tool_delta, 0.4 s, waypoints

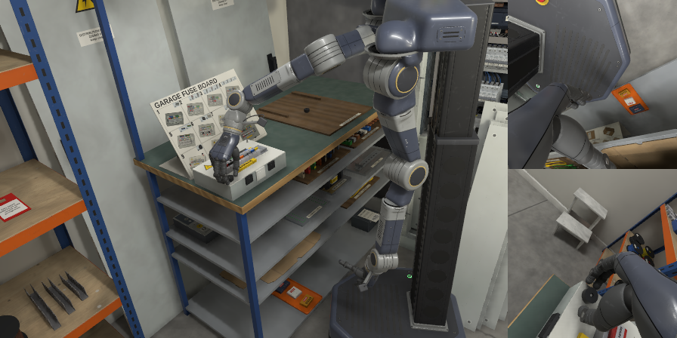R -146 679 1145, 0 100 0, -58 0 -81, 35, tips 15 22 124, 23 72 125, 6 72 125, -10 41 66, -21 39 60. L 232 1104 1114, -59 37 72, -49 -87 5, 96, tips 15 12 123, 21 -106 124, 4 -106 125, -13 -107 122, -28 -104 102. Base. Camera 1616, -5 50 87, 99 10 0

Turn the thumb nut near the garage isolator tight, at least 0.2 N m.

R498501501500500500499t500501500i500500500m500500500r500500500l500500500 L500500500500500500500
